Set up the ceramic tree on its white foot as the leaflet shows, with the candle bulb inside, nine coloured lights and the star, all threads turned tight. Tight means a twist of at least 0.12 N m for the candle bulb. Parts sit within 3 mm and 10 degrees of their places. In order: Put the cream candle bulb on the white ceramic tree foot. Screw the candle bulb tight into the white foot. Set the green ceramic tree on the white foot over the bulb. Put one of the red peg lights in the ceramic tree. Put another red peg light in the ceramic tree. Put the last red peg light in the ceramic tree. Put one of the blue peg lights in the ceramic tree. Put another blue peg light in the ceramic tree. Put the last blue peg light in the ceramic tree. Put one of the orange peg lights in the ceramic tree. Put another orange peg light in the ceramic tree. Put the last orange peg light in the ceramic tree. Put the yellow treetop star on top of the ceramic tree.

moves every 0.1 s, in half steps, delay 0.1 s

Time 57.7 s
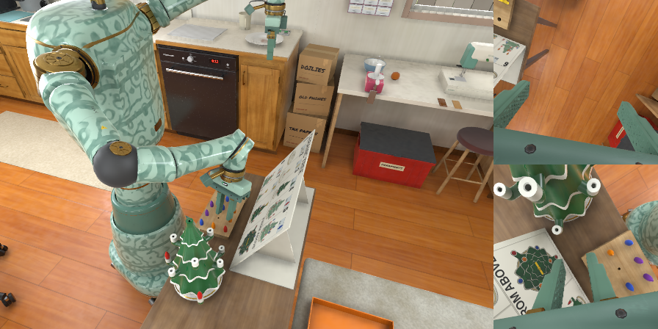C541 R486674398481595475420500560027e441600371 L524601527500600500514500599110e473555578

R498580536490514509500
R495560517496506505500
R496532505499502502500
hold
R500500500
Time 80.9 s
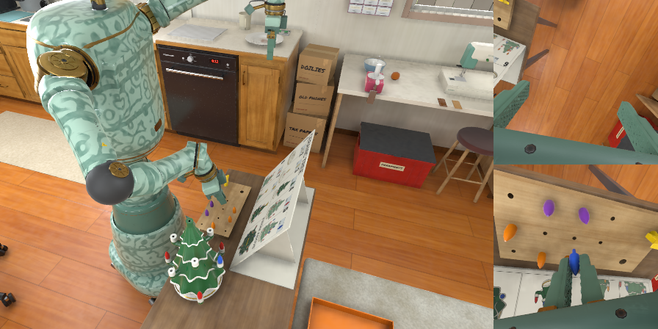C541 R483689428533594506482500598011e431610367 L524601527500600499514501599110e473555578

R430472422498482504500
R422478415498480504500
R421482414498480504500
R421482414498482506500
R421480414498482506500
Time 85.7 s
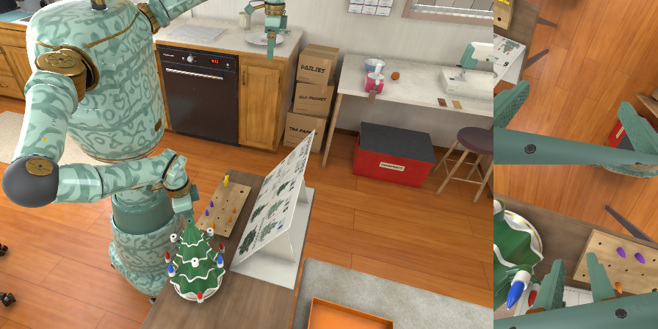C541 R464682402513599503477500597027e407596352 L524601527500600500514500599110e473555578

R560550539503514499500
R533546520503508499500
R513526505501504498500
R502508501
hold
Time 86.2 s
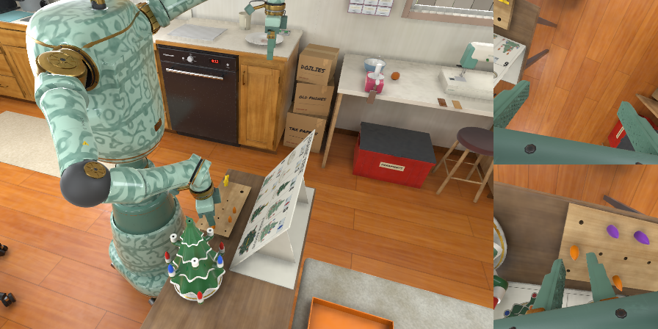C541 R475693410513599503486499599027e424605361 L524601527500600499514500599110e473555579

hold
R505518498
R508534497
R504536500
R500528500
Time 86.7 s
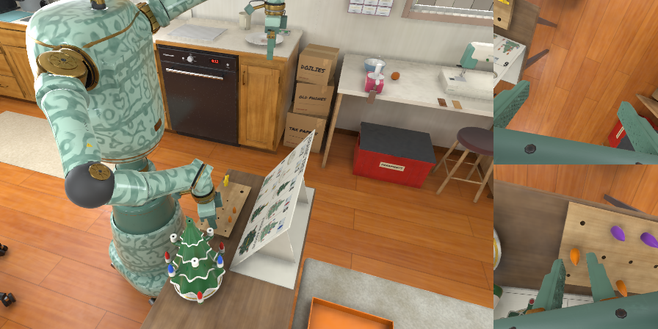C541 R476698409513599503486499599027e425607362 L524601527500600499514501599110e473555579

R500518500
R498510499500500500482
hold
hold
R500500500500500500497
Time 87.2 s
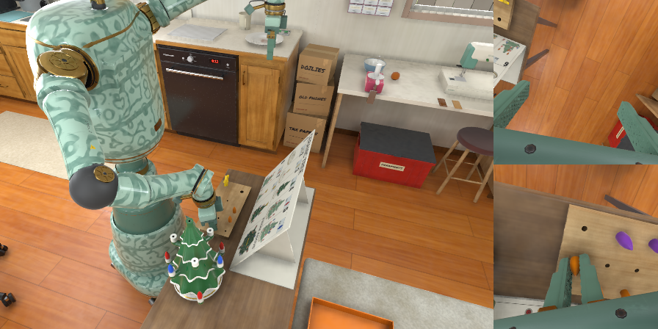C541 R476701409513599503485499599011e426610364 L524601527500600499514501599110e473555579

R500496500
R500484500
R500470500
R498458499
R497450497
R494438483500504500500
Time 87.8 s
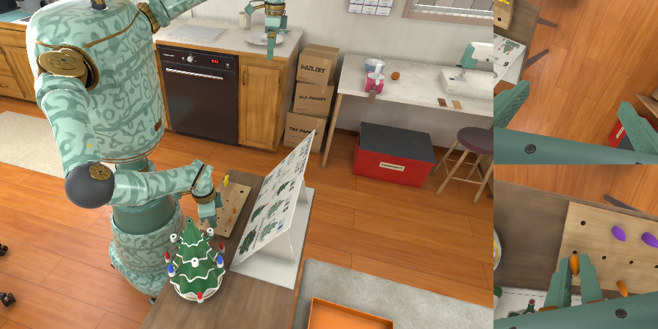C541 R476695409513599503485499599011e425607362 L524601527500600499514501599110e473555579

R486426464500510500500
R479416446500516500500
R470408436500522500500
R461404441499524502500
R455406447498524504500
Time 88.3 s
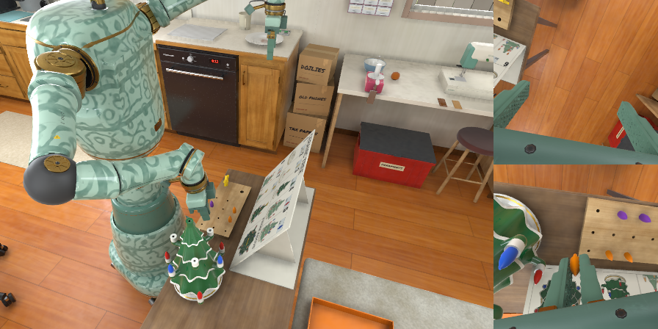C541 R472674398514599501497499600011e413595354 L524601527500600499514501599110e473555579

R443420438499526502500
R433438425499524502500
R439458421499522502500
R454476427500520500500
R482498443499514502500
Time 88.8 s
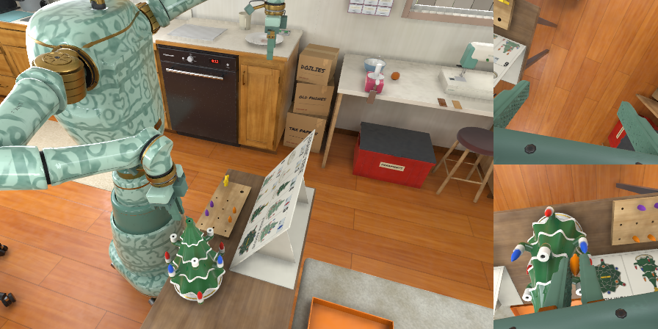C541 R457654380514599497519500598011e387584349 L523601527500600499514501599110e473555579

R509514463499506502500
R514514482
R504504495500502500500
hold
hold
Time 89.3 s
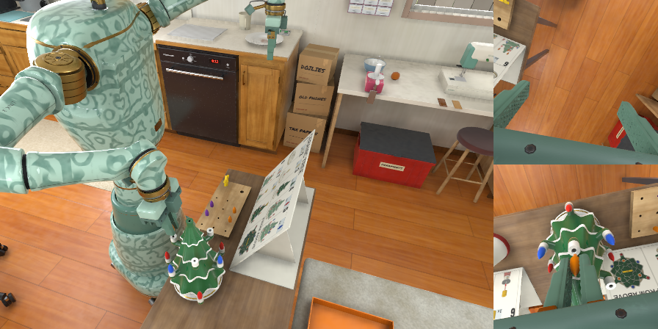C541 R456656372513599497526500596011e383584349 L524601527500600499514501599110e473555579

R498506499
R498514499
R498516499
R498516499
R500514500
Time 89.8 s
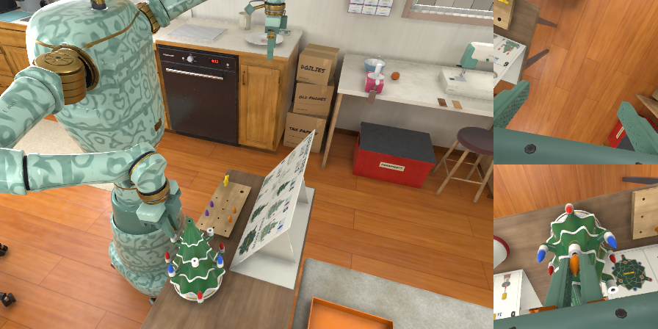C541 R456658371513599497527500596011e383584349 L524601527500600499514501599110e473555579

R497514501
R497510501
R497504501500500500511
R497502501
hold
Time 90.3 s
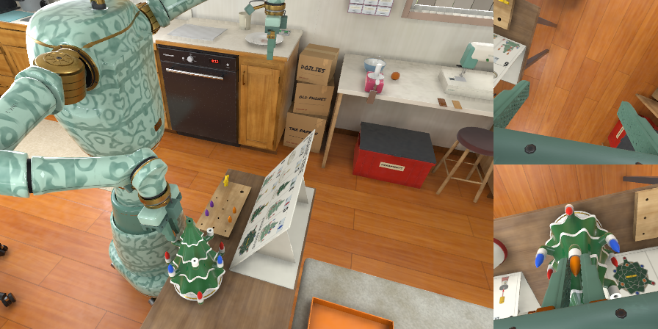C541 R456661371513599497526500596022e384584349 L524601527500600499514501599110e473555579

hold
hold
hold
R497470503
R494444509500498500505
R494450521500494500500
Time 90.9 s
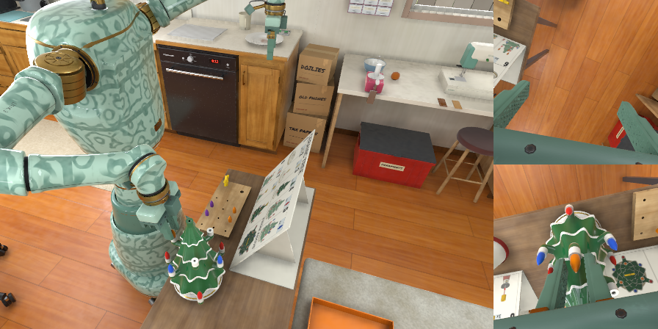C541 R455657372513599497526500596024e383584349 L524601527500600499514500599110e473555579

R496472537501492503500
R511502558501488507500
R529526577502484512500
R544538587503482519500e624526509
R552542590504482521500e636522521
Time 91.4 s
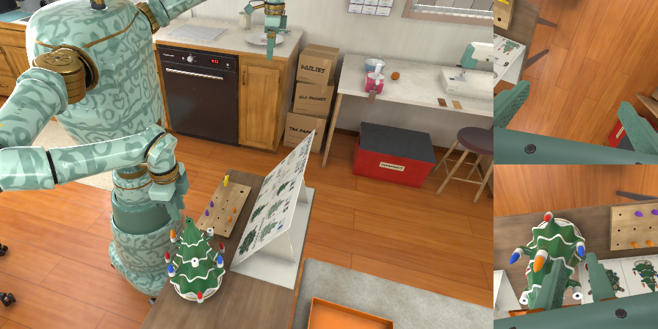C541 R459656387507600499515500599027e392586349 L524601527500600500514500599110e473555579

R557542588503480519500
R558544586501480518500
R559548582501480513500
R563554578501478509500
R566560572501478503500
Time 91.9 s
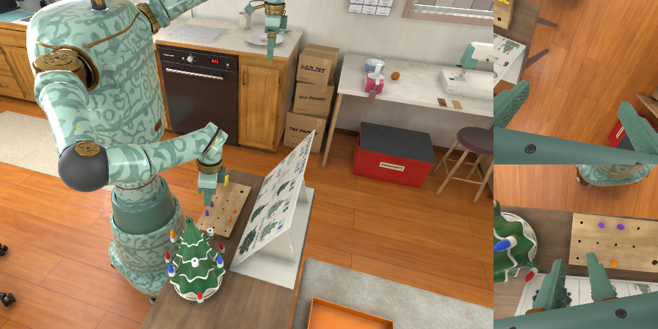C541 R476669410489599500496500600027e428593360 L524601527500600500514500599110e473555578

R567564564501478498500
R564568556500480496500
R553570545500484494500
R534564529502490494500
R516550513502494496500
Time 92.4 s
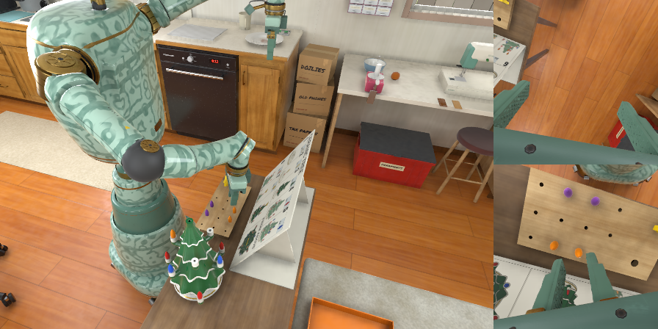C541 R492688426489599498478500598027e447606380 L524601527500600499514500599110e473555578

R506528502
hold
R501500498
hold
R499502497
R496516494
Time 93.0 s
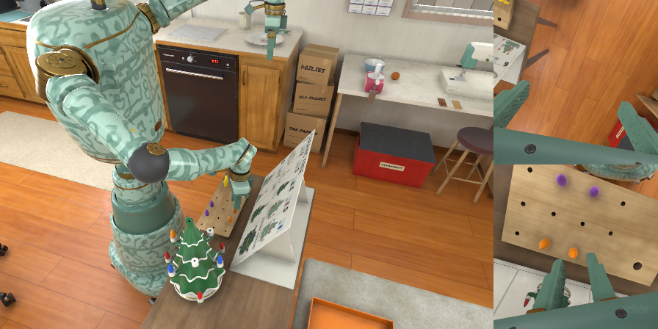C541 R493693427490600498476499597027e448610384 L524601527500600499514501599110e473555578

R495532491
R496536494
R498528499
R497518501
R500510500499500497482
